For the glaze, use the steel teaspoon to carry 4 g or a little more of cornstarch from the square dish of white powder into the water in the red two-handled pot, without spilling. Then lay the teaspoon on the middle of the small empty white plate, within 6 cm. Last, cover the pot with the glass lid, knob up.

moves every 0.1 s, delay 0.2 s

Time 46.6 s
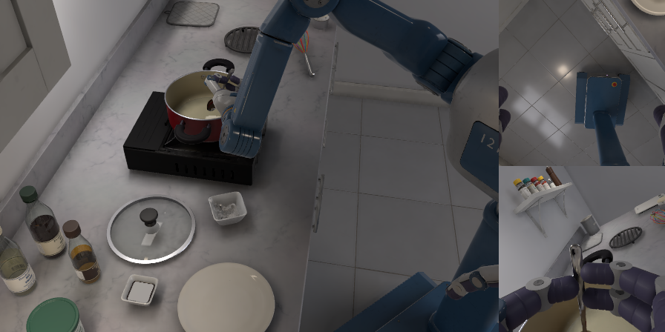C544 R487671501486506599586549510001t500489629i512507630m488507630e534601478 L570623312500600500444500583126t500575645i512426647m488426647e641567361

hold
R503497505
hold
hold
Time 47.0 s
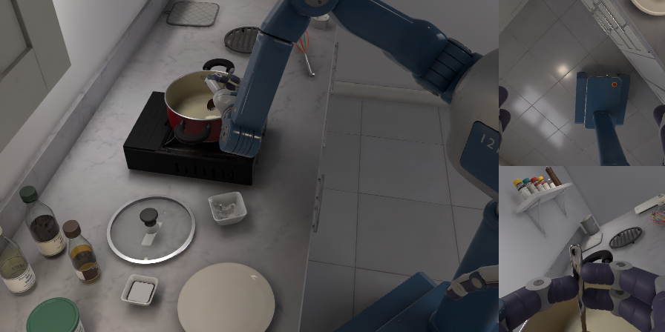C544 R487671502486506599586549509001t500489629i512507630m488507630e535601479 L570623312500600500444500583126t500575645i512426647m488426647e641567361

hold
R502497502498502500500
R502495501495504501500
R503491501491508502500
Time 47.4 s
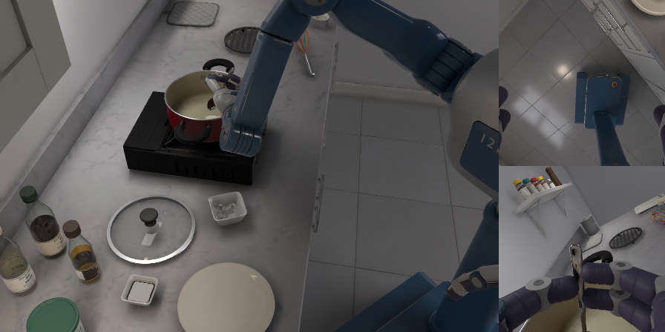C544 R487671502487507599587549508001t500489629i512507630m488507630e535600479 L570623312500600500444500583126t500575645i512426647m488426647e641567361

R504489501487511502500
R505487500483513503500
R505486499480515505500
R506486498480516507500
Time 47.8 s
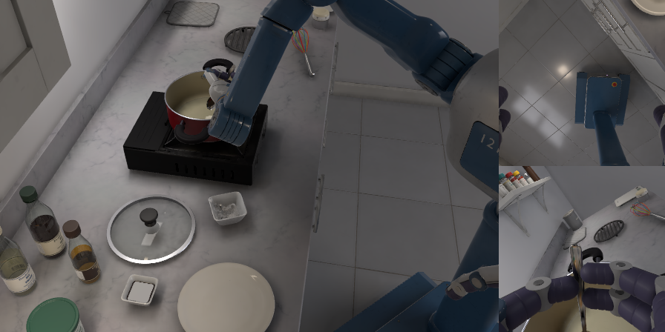C544 R488669501498521598585551491001t500489629i512507630m488507630e537597481 L570623312500600500444500583126t500575645i512426647m488426647e641567361

R507488497480517508500
R509489496480517509500
R510490495481517509500
R510492489481517509500
